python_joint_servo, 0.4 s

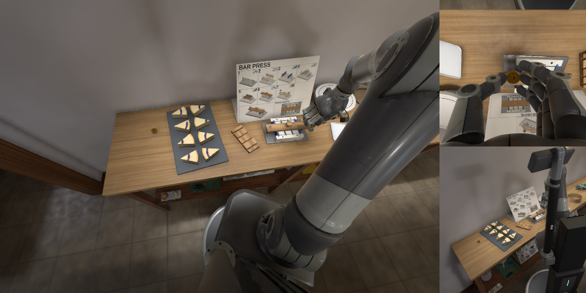R joints 2 26 -10 102 -9 63 -148, 585 -85 134, -2 4 -100, -43 90 4, 26, tips 0 -24 175, 30 20 177, 0 25 179, -30 20 177. Torso joints 785. Base. Camera 1 179 755, 44 16 -88, 34 -94 0
arm.servo_j([0.040, 0.457, -0.172, 1.783, -0.163, 1.097, -2.589])
arm.gripper.move(0.026)
arm.move_thumb(0.000, -0.024, 0.175)
arm.move_index(0.030, 0.020, 0.177)
arm.move_middle(0.000, 0.025, 0.179)
arm.move_ring(-0.030, 0.020, 0.177)
torso.move(0.785)
base.move(0.000, 0.000, 0.000)

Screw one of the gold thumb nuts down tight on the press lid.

arm.servo_j([0.046, 0.563, -0.135, 1.633, -0.172, 1.152, -2.633])
arm.gripper.move(0.011)
arm.move_thumb(0.000, -0.021, 0.174)
arm.move_index(0.030, 0.021, 0.177)
arm.move_middle(0.000, 0.019, 0.177)
arm.move_ring(-0.030, 0.021, 0.177)
